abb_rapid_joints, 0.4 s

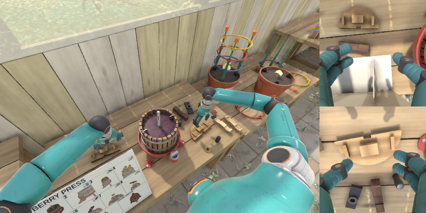R joints 62 76 -43 104 83 -90 -50, 462 -337 119, -5 1 -100, -2 100 1, 64, tips 0 -41 145, 12 40 146, -12 40 146. L joints 129 68 -107 105 -85 63 -38, 559 197 254, 28 0 -96, -15 -99 -4, 64, tips 0 41 146, 12 -40 146, -12 -40 147. Torso joints 426. Base. Camera 136 176 905, 56 -35 -75, -54 -84 -1
T_ROB_R: MoveAbsJ [61.7,75.5,-43.4,104.2,82.9,-89.8,-50.0], vmax, fine, tool0;
T_ROB_R: g_MoveTo 64.4;
T_ROB_R: Set_thumb [0.0,-41.1,145.4];
T_ROB_R: Set_index [11.5,40.4,146.4];
T_ROB_R: Set_middle [-11.5,40.4,146.4];
T_ROB_L: MoveAbsJ [128.7,68.4,-106.7,104.6,-85.0,63.4,-37.7], vmax, fine, tool0;
T_ROB_L: g_MoveTo 64.0;
T_ROB_L: Set_thumb [0.0,41.0,145.7];
T_ROB_L: Set_index [11.5,-40.1,146.5];
T_ROB_L: Set_middle [-11.5,-40.0,146.8];
Set_torso [426.1];
Set_base [0.0,0.0,0.0];

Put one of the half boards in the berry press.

T_ROB_R: MoveAbsJ [58.4,74.5,-42.9,103.2,78.5,-85.4,-57.9], vmax, fine, tool0;
T_ROB_R: g_MoveTo 64.7;
T_ROB_R: Set_thumb [0.0,-41.2,145.1];
T_ROB_R: Set_index [11.5,40.5,146.7];
T_ROB_R: Set_middle [-11.5,40.5,146.7];
T_ROB_L: MoveAbsJ [117.9,61.8,-108.3,87.8,-83.0,55.9,-48.4], vmax, fine, tool0;
T_ROB_L: g_MoveTo 64.4;
T_ROB_L: Set_thumb [0.0,40.8,145.8];
T_ROB_L: Set_index [11.5,-39.9,146.5];
T_ROB_L: Set_middle [-11.5,-39.9,146.8];
Set_base [0.0,-0.1,0.0];
